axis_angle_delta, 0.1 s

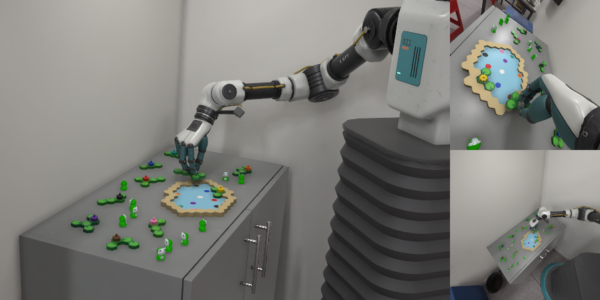R 410 -442 48, -1 0 -100, 84 54 -1, 8, tips 14 31 124, 24 54 126, 6 54 125, -10 40 59, -21 40 53. Base. Camera 895 1029 607, -35 -89 -31, -94 34 7

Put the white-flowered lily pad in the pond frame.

position: 1.0 5.5 0.1; rotation: -0.01 -0.05 -1.00 14.5; gripper: 0.0; thumb: 0.3 1.2 -0.3; index: -0.2 -0.8 -0.3; middle: 0.0 -0.5 -0.2; ring: 0.0 0.1 -0.2; little: 0.0 0.1 -0.1
base: 0.0 0.0 0.0
